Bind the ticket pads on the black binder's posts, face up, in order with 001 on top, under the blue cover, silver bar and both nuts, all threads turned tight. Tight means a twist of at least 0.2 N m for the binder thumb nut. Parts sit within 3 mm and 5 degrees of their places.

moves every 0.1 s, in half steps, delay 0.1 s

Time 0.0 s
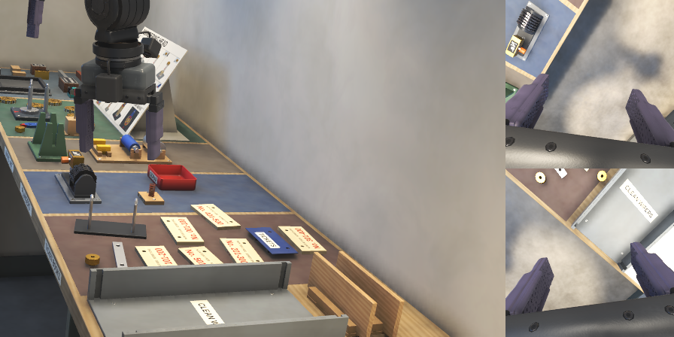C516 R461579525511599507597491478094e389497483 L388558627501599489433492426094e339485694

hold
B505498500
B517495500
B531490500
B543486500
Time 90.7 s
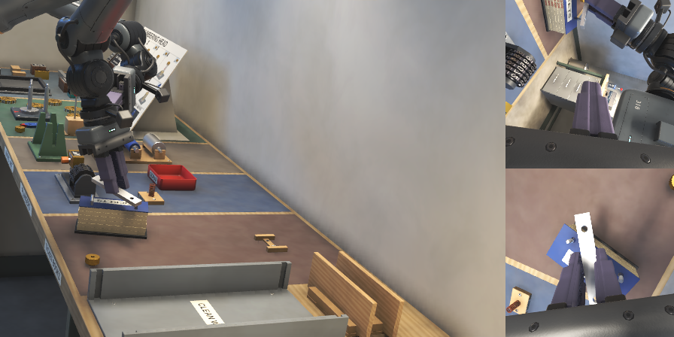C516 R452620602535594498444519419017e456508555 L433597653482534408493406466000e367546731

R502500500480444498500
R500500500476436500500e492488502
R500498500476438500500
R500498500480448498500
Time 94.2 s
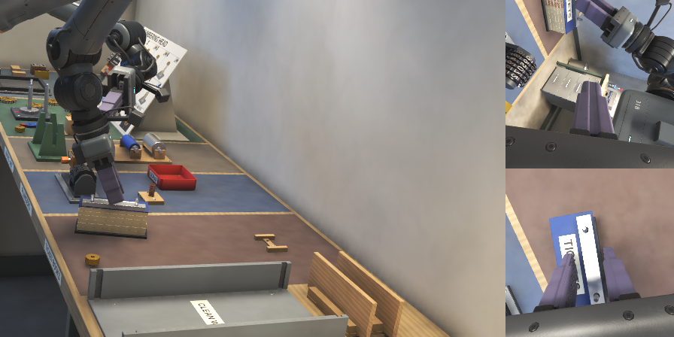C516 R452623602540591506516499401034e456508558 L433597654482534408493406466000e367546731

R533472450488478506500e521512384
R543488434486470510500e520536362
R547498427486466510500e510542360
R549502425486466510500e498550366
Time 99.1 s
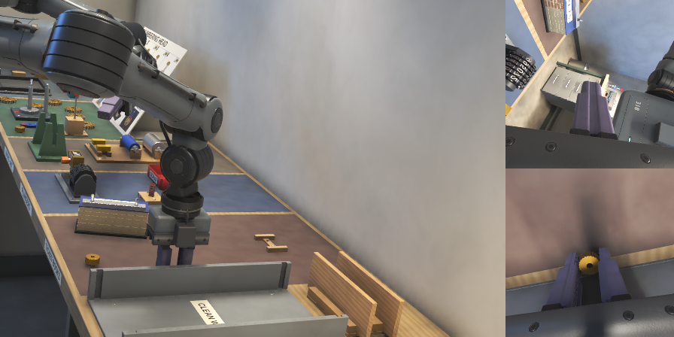C516 R485640550500600500593500537024e452539492 L434598652482534408493406466000e368547731

R500406502500498502500 L529534424500502500500
R492412518500490502500 L533536418500502500500
R482428540500480500500e504454522 L533536420500502500500
R471458570500470500500e519448546 L533536422500502500500
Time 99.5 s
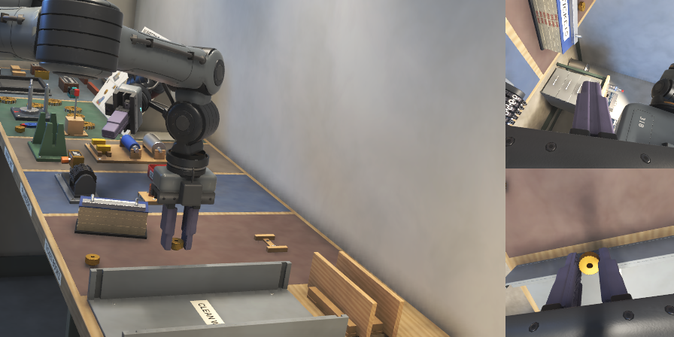C516 R484619552500600500591500542024e450530492 L441606634479534408492406467000e383555722

R461486588500466500500e529460564 L531536422500502500500
R457498596500466500500 L527540428500502500500
R457500598500464502500 L521542440502502500500
R457500598502464502500 L512544458
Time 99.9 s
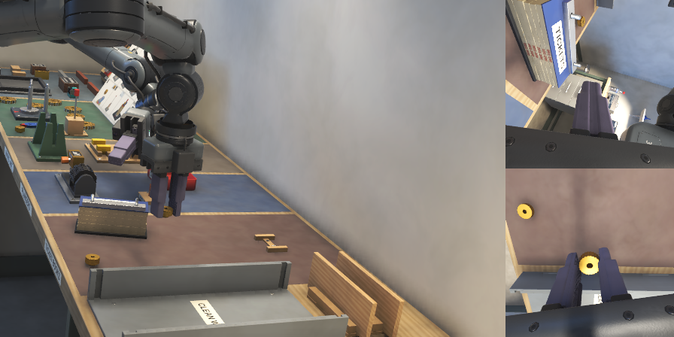C516 R476616569501600499579500561024e455524503 L447613619477534409492406467000e392560714

R457498598502466500500 L504542474500502500500
R455498597500466500500 L498542484
R459498592500464500500e515484588 L498538488
R469498572502464502500e507486568 L500528494
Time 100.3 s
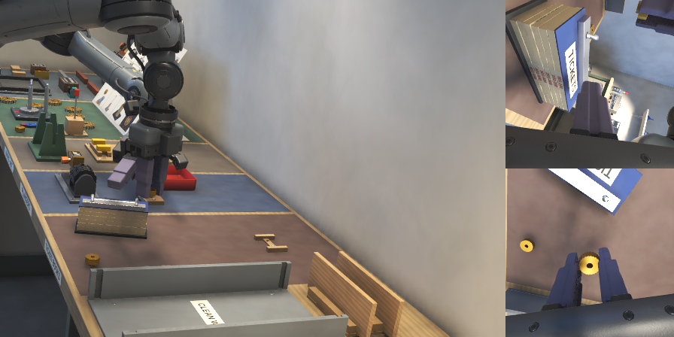C516 R467615591500600499560500580024e461521523 L448622612476534409492406467000e397565707

R479500550502466500500e503490548 L500518498
R488500528502472500500 L500512498
R494498512500478500500 L500508500
R498498504500488500500
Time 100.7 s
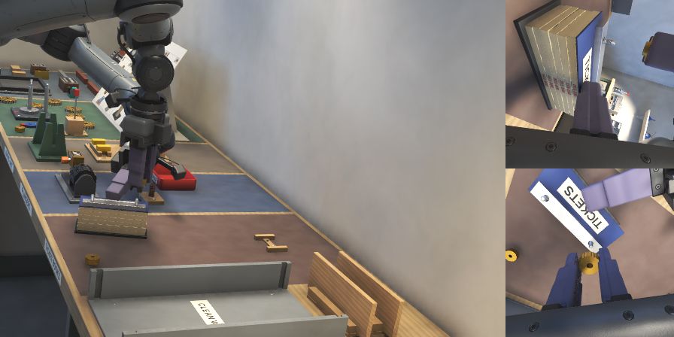C516 R461615603500600500538500593024e462519534 L448627611476534409491406467000e397567705

R500500500500496500500
hold
hold
R500514500
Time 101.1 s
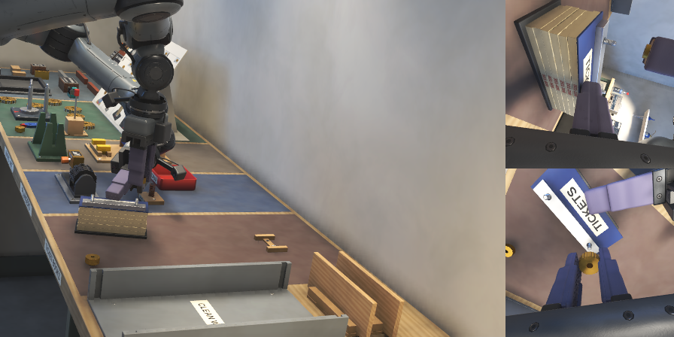C516 R461615604500600500532500595024e462518535 L448627611476533409491406468000e397567705

R500526500
R500528500
R500524498
R500518498
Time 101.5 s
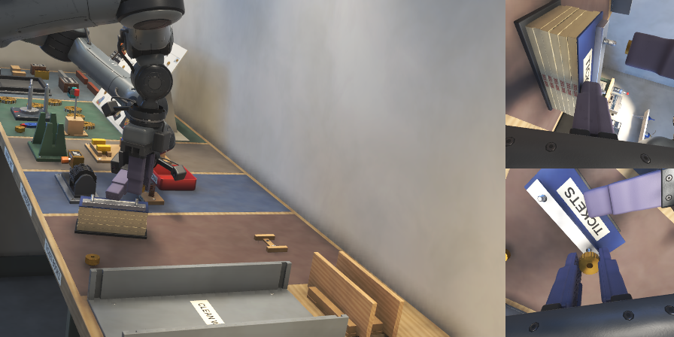C516 R461620604500600500532500595024e463521536 L448627611476533409491406468000e397567705

R500512500
R500512500
R500512500
R500510500
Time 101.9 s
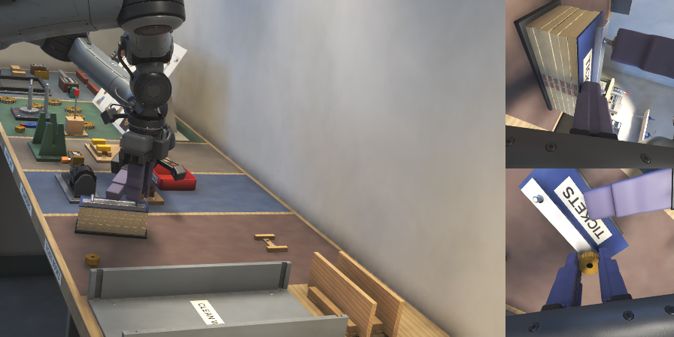C516 R461624604500600500532500595024e464523537 L448627611476533409491406468000e397567705

R500508500500508500500
R500504500500546500500
R500502500500586500500
R500502500500604500500e504516496
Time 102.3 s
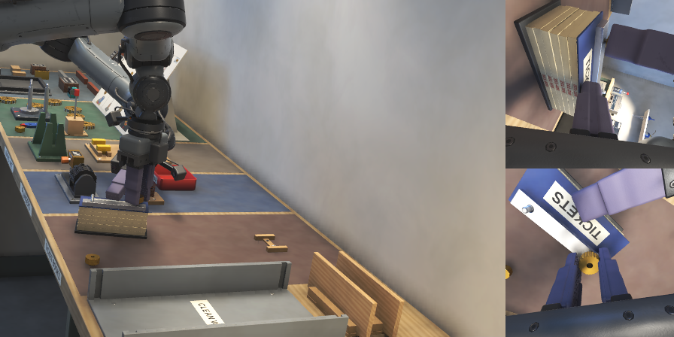C516 R461625604500600500554500584024e464525537 L448627611476533409491406468000e397567705

R500502500500610500500
R500502500500608500500
R500502500500608500500e502510498
R500502500500608500500e498492504
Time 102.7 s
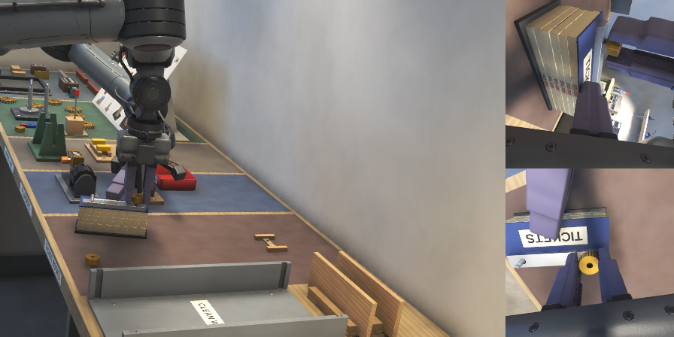C516 R461625604500600500599500517024e465529535 L448627611476533409491406468000e397567705

R500502500500608500500
R502502500500608500500e502510498
R502502500500610500500e498494504
R502502500500610500500
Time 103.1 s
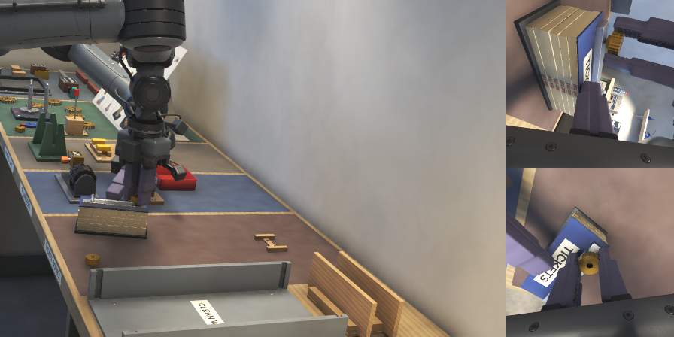C516 R461625604500600500579500438024e465529535 L448627611476533409491406468000e397567705

R502502500500608500500e502510498
R502502500500608500500e500500502
R502502500500608500500e498490502
R502502500500608500500
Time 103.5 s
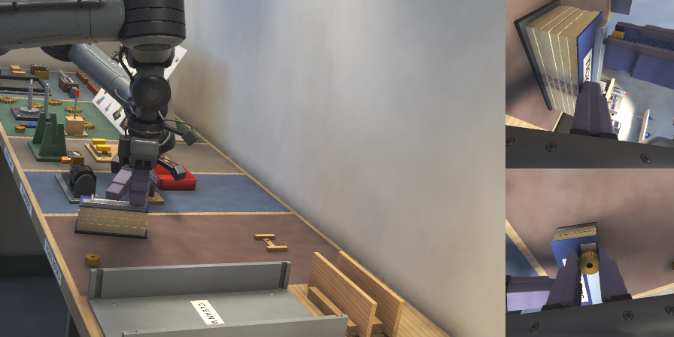C516 R461625604500600500497500400024e465528536 L448627611476533409491406468000e397567705

R502502500500608500500e502510498
R502502500500608500500e498492504
R502502500500608500500
R500502500498608500500e502510502
